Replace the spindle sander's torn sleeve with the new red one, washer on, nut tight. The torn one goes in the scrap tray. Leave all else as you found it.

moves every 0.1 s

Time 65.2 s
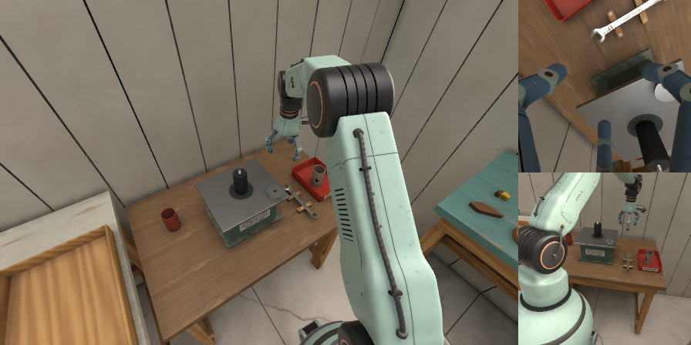C547 R521640411501600501458502409090t500447647i546526647m454526647e534547331

R454478483500489500500
R453481482499490500500
R452483482499490500500
R452486483499490501500
R451488482499489501500
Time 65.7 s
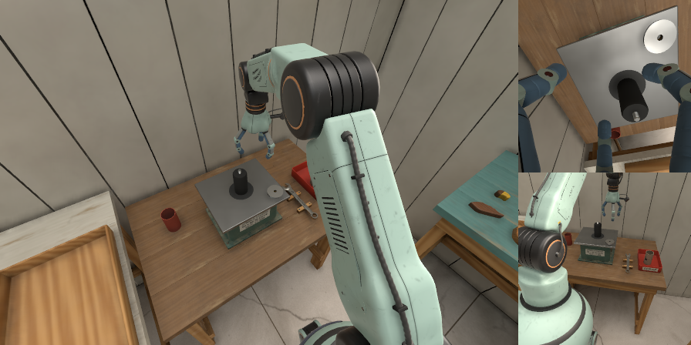C547 R495630401501600501477501403090t500447647i546526647m454526647e523541323

R450492482500489500500
R450495482500490500500
R450499482499490501500
R450504482499490501500
R450509482500489500500
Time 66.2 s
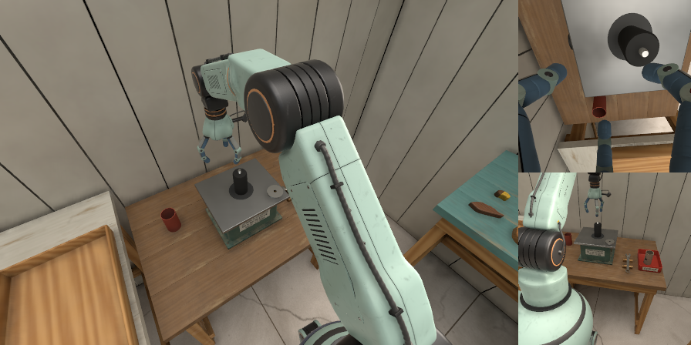C547 R467629390501600501497501400090t500447647i546526647m454526647e512543318

R451513482500489500500
R453517482500490501500
R455522483500490501500
R457527484500490501500
R459530486500490501500
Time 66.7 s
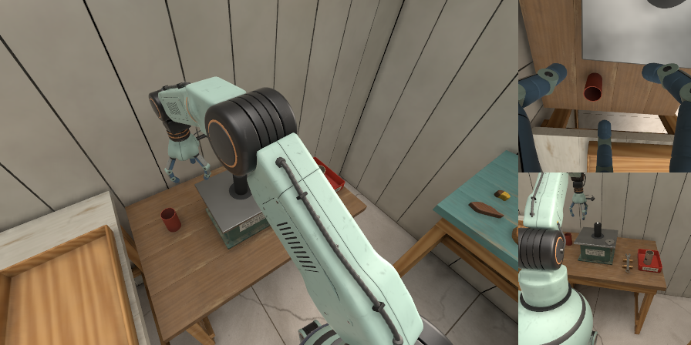C547 R442641380501600501517501401090t500447647i546526647m454526647e498552317

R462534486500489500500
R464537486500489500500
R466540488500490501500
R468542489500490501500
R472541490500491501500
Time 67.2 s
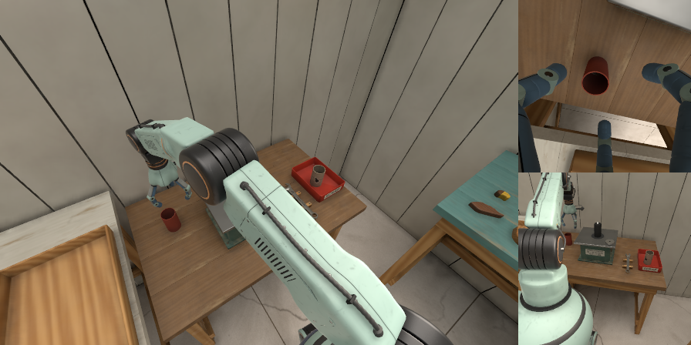C547 R423663373501600500536500407090t500447647i546526647m454526647e485570318

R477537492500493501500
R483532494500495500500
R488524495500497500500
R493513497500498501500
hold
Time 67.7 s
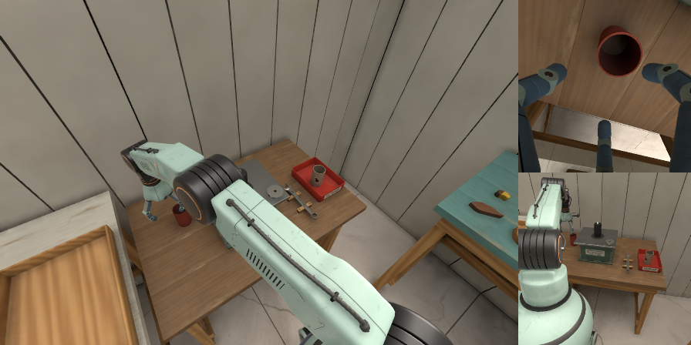C547 R416675370500600500543500410090t500447647i546526647m454526647e479584317

R500500500
hold
R501499501500502500500
R502495502500511500500
R504491502500523500500
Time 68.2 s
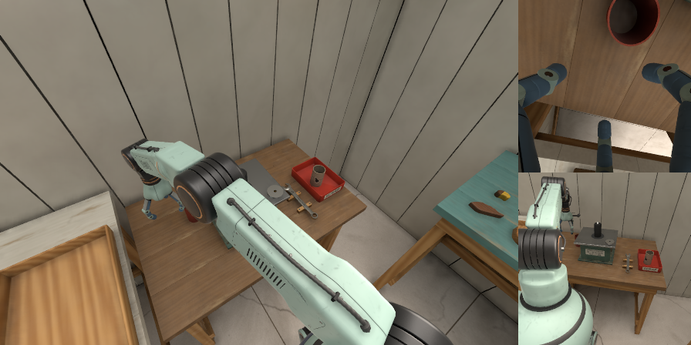C547 R417674370500600500532500405090t500447647i546526647m454526647e479583317

R506489502500536500500
R506489503500545500500
R507489504500548500500
R507489504500549500500
R507489504500549500500
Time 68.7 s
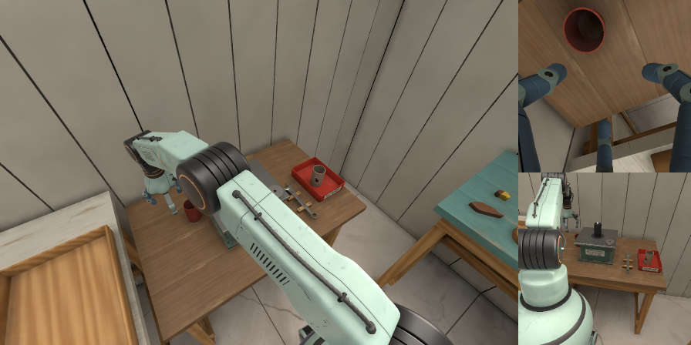C547 R420668372500600500449500414090t500447647i546526647m454526647e482577318

R507490503500550500500
R507490503500550500500
R507489504500549500500
R507489504500549500500
R507490504500549500500
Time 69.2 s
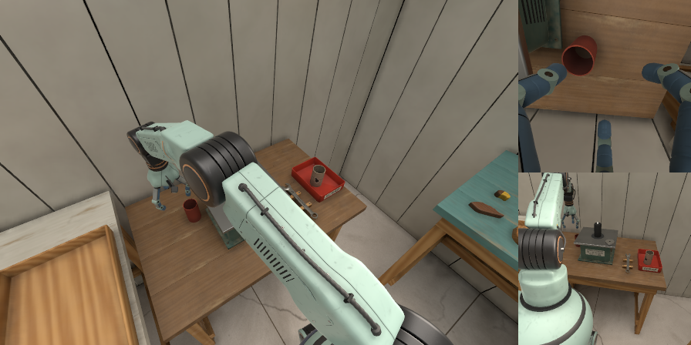C547 R424662374500600501400500492090t500447647i546526647m454526647e485572318

R508491504500548500500
R508492504499543500500
R506497503499530500500
R504504502500516500500
R502509501500507500500
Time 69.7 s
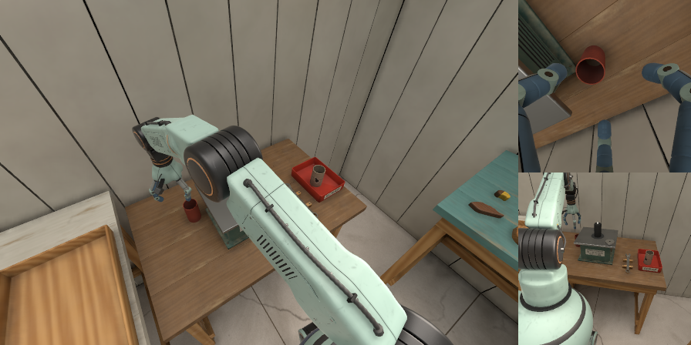C547 R427661376500600500412500547090t500447647i546526647m454526647e487570319

R501512500
R500513500
R500513500
R500513500
R500514500
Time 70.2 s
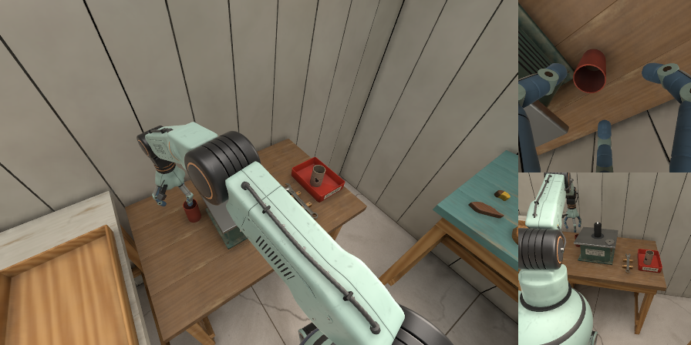C547 R427668376500600500412500548090t500447647i546526647m454526647e486573320

R500513500
R500513500
R500513500
R500511500
R500507500
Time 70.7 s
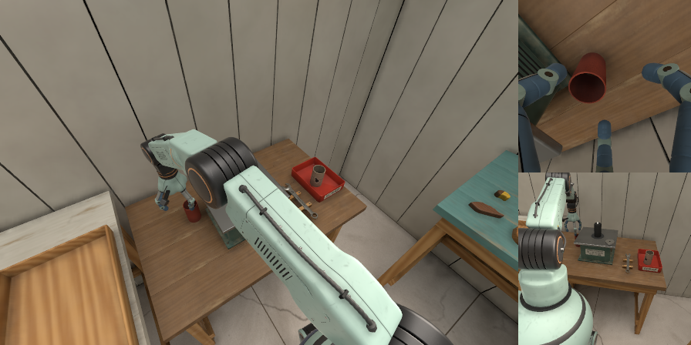C547 R427675376500600500412500548090t500447647i546526647m454526647e485577321

hold
hold
hold
R500492500
R500482500
R500471500
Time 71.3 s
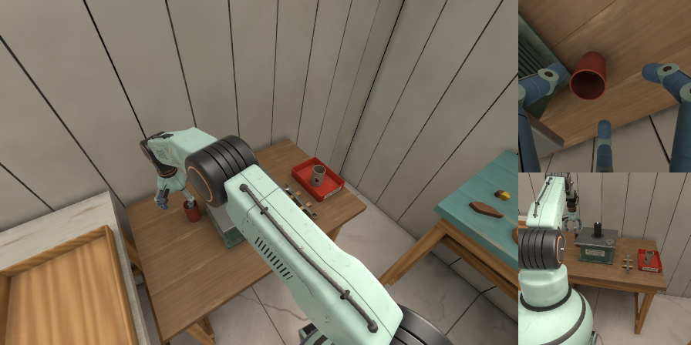C547 R427673376500600500412500548090t500447647i546526647m454526647e485575321

R500464500
R501466501500501500500
R503473503500502499500
R506485507500503499500
R509497509500504500500
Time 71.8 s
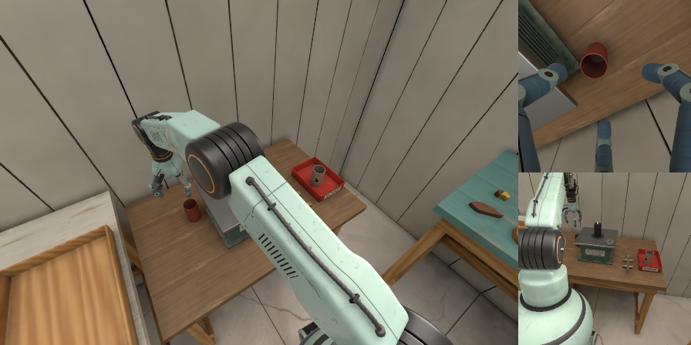C547 R429656378500600500414500550090t500447647i546526647m454526647e488568319

R507511507500504500500
R504522504
R502533502500501500500
R500537501
R500531500
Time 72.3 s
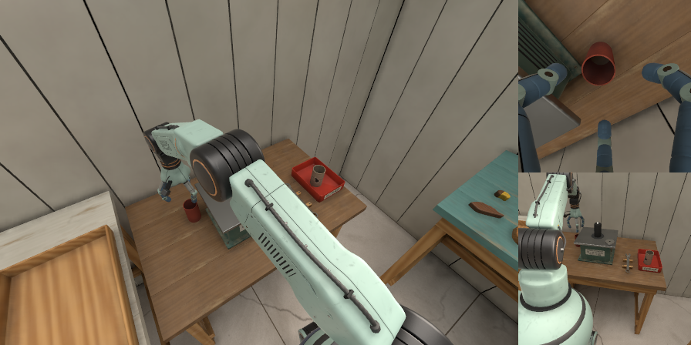C547 R431669380500600500416500554090t500447647i546526647m454526647e487575322

R500521500
R500511500
hold
hold
hold
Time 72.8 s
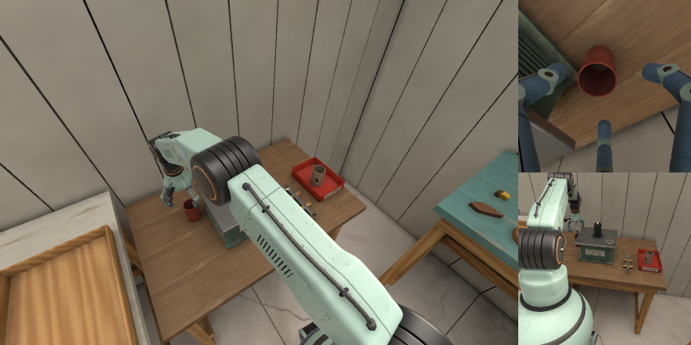C547 R431675380500600500416500554090t500447647i546526647m454526647e487578323

R503505500502501497500t500505500i496498500m505498500
R506511499504502494500
R505518499504502494500t500505500i496498500
R503522499503501496500t500505500i496498500m504497500
R501521500t500505500i496498500m504497500
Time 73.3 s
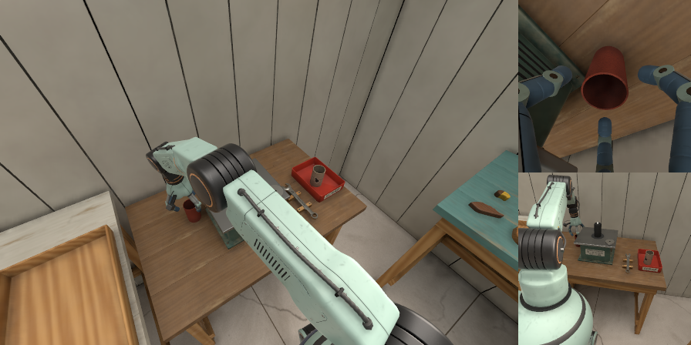C547 R433684380508600505417504556078t500453647i541524647m459524647e484582322

R500515500t500505500i496498500m504497500
R500509500t500505500i496498500m504498500
Rt500505500i496497500m504498500
Rt500505500i496497500m504498500
Rt500505500i496497500m504497500
